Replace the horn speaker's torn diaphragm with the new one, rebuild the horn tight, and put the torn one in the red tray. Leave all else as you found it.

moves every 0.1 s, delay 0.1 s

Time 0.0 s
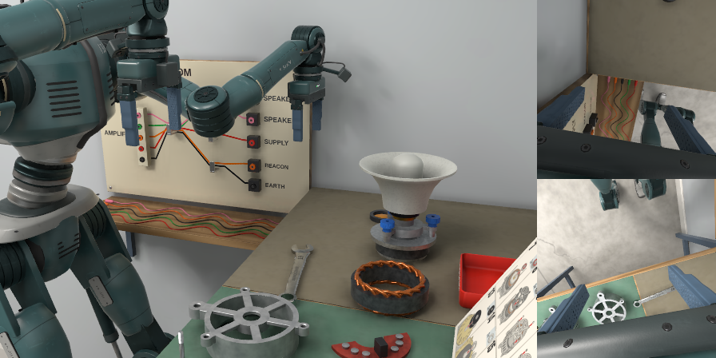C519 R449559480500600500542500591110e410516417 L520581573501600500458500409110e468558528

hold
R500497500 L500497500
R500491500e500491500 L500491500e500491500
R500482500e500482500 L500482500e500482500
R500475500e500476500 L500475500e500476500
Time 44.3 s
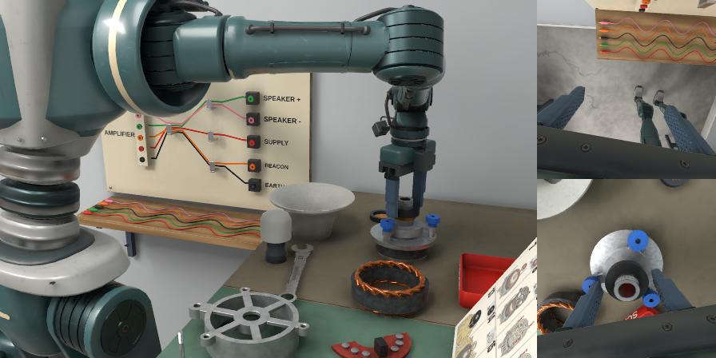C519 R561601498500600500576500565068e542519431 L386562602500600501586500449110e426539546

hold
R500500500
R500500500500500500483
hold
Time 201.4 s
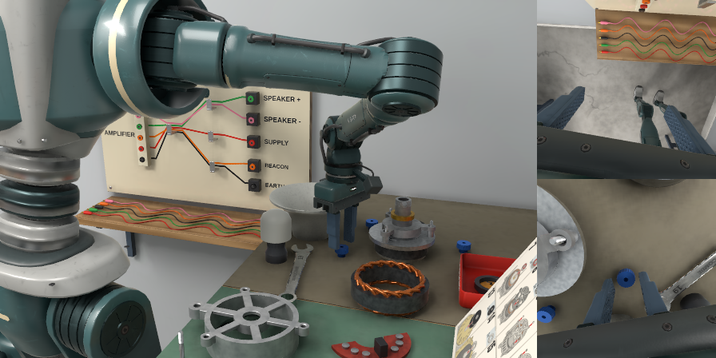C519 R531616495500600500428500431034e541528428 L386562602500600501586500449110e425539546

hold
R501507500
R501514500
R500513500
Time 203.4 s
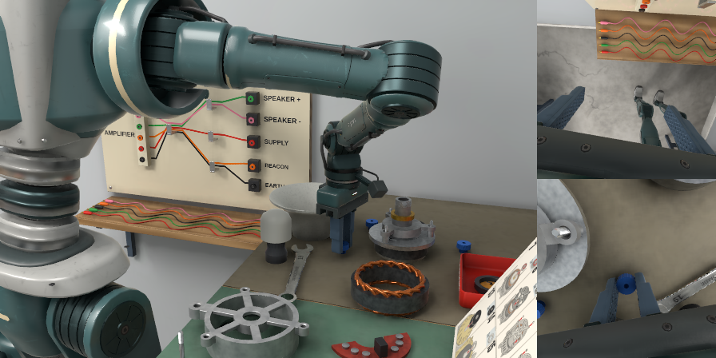C519 R531618495500600500443500418024e541529429 L386562602500600501586500449110e425539546

R500486499500446500500e500492497
R500485500500445500500e500492497
R500484501500444500500e500493496
R500483500500445500500
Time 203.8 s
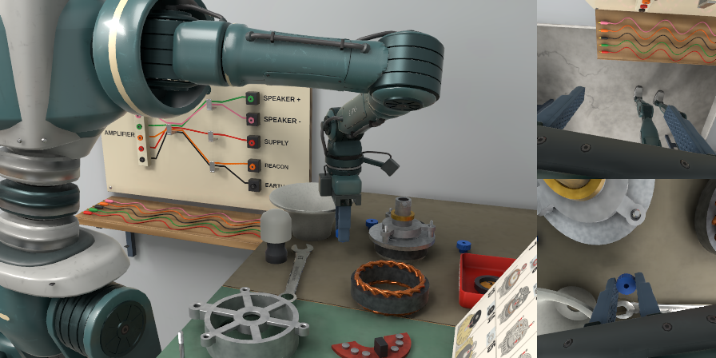C519 R531612495500600500513500401024e541526427 L386562602500600501586500449110e425539546

R501483499500446499500
R502483499500445499500
R503483499499444500500
R505484499499444500500
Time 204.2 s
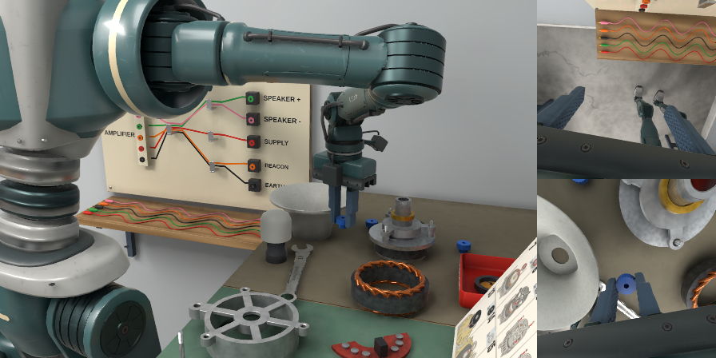C519 R531605495500600501579500439024e541524425 L386562602500600501586500449110e425539546

R508486498500445500500
R510487497500445500500e499494492
R512489496500445500500e499494494
R514491495500444500500e499495494
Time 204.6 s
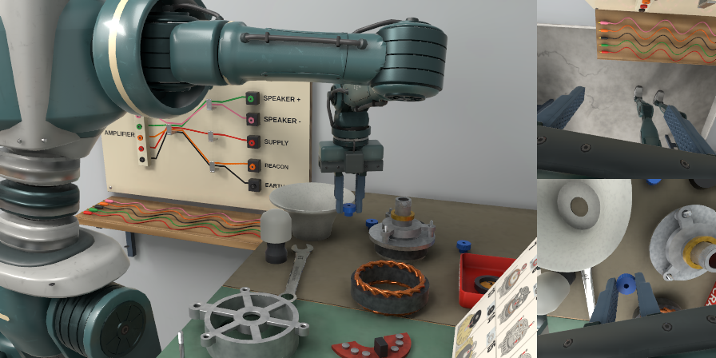C519 R534599494500600500599500513024e540522422 L386562602500600501586500449110e425539546

R515494495500445500500
R515495495500445499500
R516497494499445499500
R516497495499444499500
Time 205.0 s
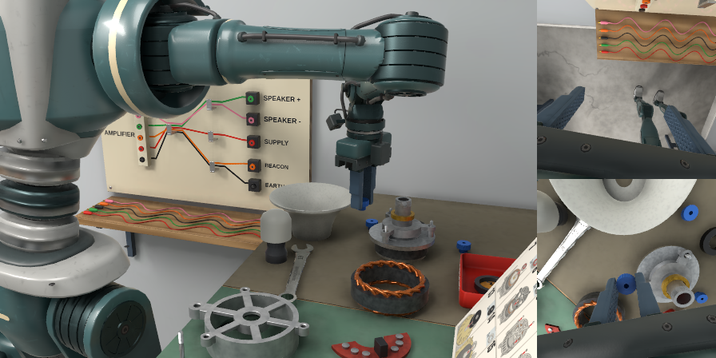C519 R540596492500600501561500579024e540521419 L386562602500600501586500449110e425539546

R516498495500445500500
R515499495500444500500
R514500495500445500500
R512501496499444499500
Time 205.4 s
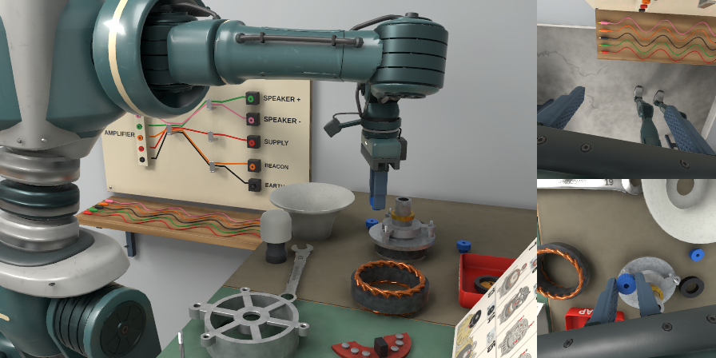C519 R547595490500600500487499599024e539521417 L386562602500600501586500449110e425539546

R510503497499445499500
R507505498500448500500e501498501
R504504499500466500500
hold
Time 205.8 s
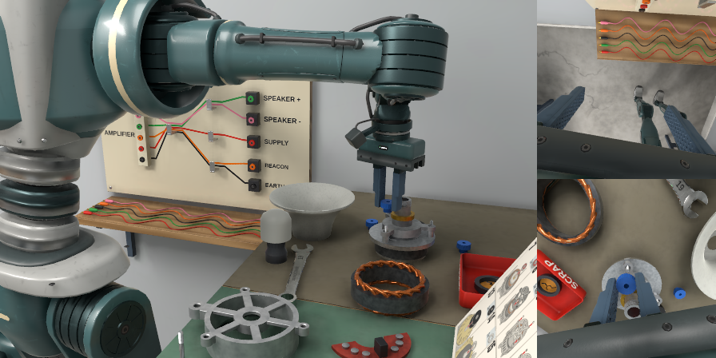C519 R551596489500600500422500562024e539521417 L385562602500600501586500449110e425539546

hold
R499500500500500500500
R499501500
R498507501500499500500
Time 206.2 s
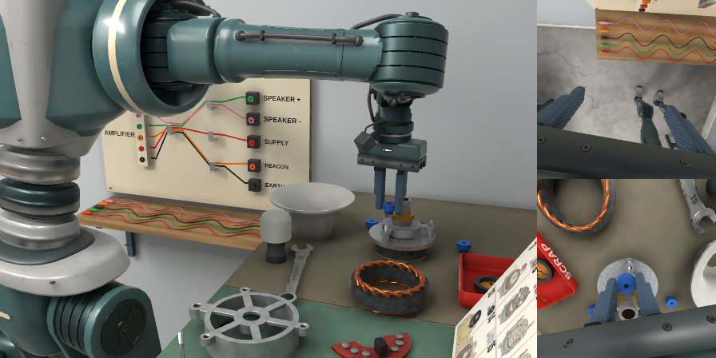C519 R551597488500600500415500552024e539521417 L385562602500600501586500449110e425539546

R497515502500498500500
R497518501
R498516500
R500511500
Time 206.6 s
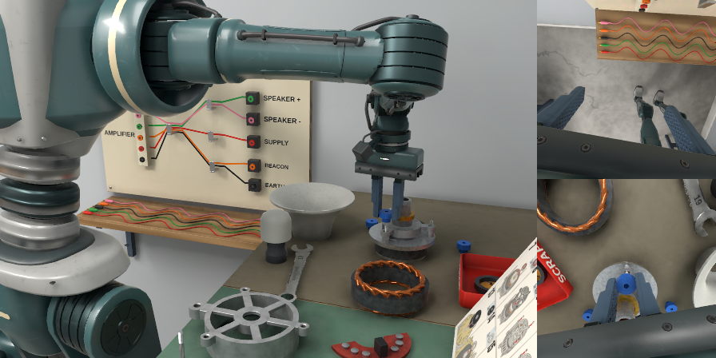C519 R550601489500600500414500551024e539522419 L386562602500600501586500449110e425539546

R500507500500504500500
R500506500500525501500
R499503500500548501500
R499500499500561500500
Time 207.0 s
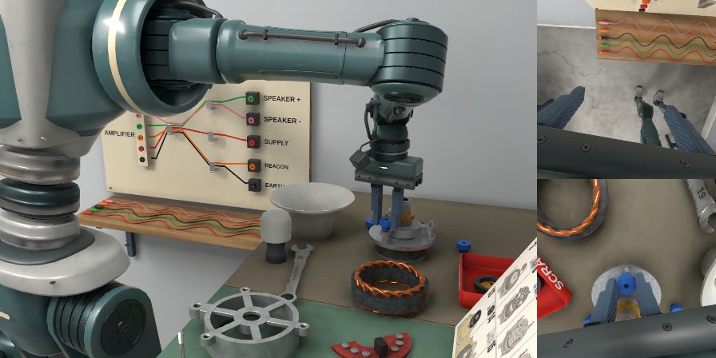C519 R550605489500600500421500562025e540523420 L386562602500600501586500449110e425539546

R499500500501563500500
R499500500501563500500e501498499
R499500500501563500500
R499500500501564501500
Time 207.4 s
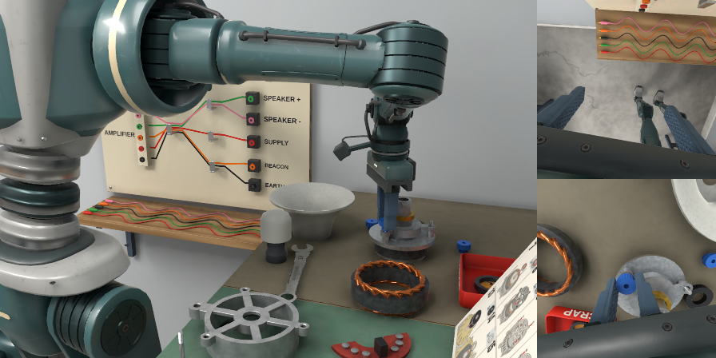C519 R550605489500600500496500600024e540523420 L386562602500600501586500449110e425539546

R499500500501564501500
R499500500501563500500
R499500500501563500500
R499500500501562500500e501497500
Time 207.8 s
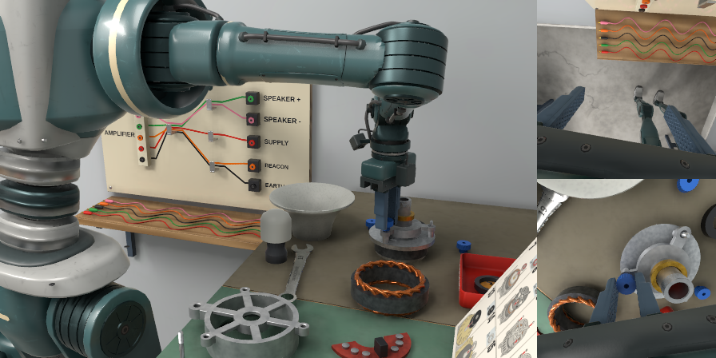C519 R550605489500600500577500564024e540523420 L386562602500600501586500449110e425539546

R499500500501563500500
R499500500501564500500
R499500500501563500500
R499500500501563500500
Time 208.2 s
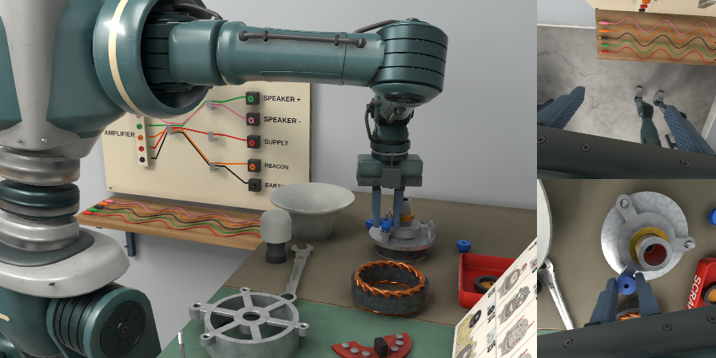C519 R550605489500600500598500480024e540523420 L386562602500600501586500449110e425539546

R499500500500563500500
R499500500500563500500
R500500500500563500500
R500500500500563500500e501498501
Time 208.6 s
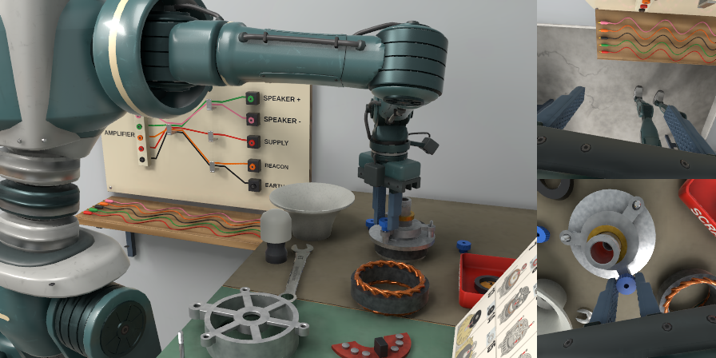C519 R550605489500600500546500411024e540523419 L386562602500600501586500449110e425539546

R500500500501563500500
R500500500501563500500
R500500500501564500500
R500500500501564500500
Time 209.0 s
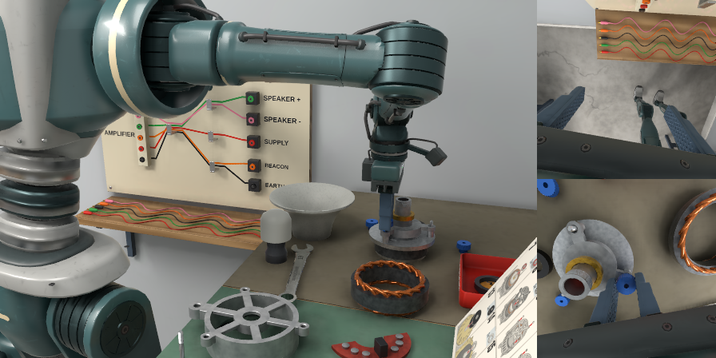C519 R550605489500600500460500408024e540523420 L386562602500600501586500449110e425539546

R499500500501560500500
R499500500501539500500
hold
hold
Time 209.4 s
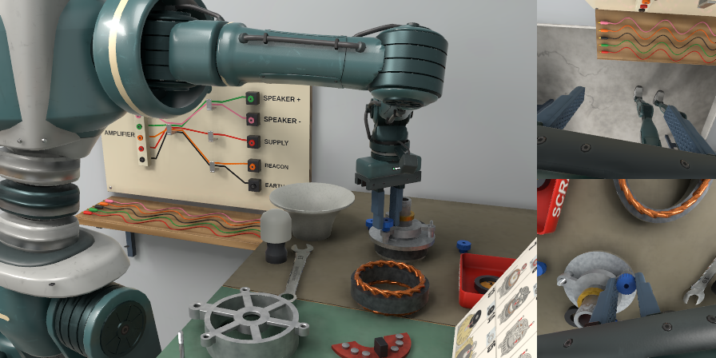C519 R550605489500600500407500463024e540524420 L386562602500600501586500449110e425539546

hold
R499500499500475500510e501496500
R499500499500450500509
R499500499500438500500
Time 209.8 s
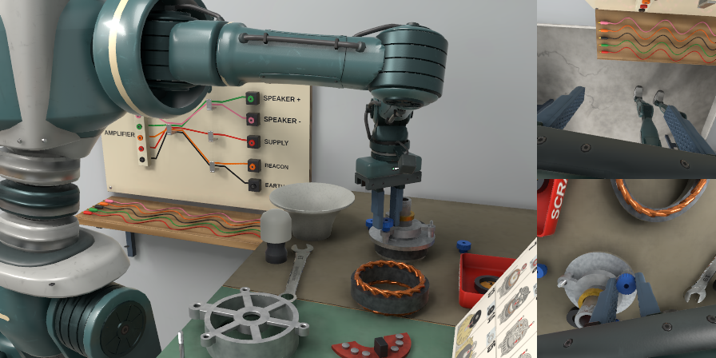C519 R550605489500600500411500454024e540523420 L386562602500600501586500449110e425539546

R501500500500436500500
R501500501500437500500
R500500501500437500500
R500500500500437500500
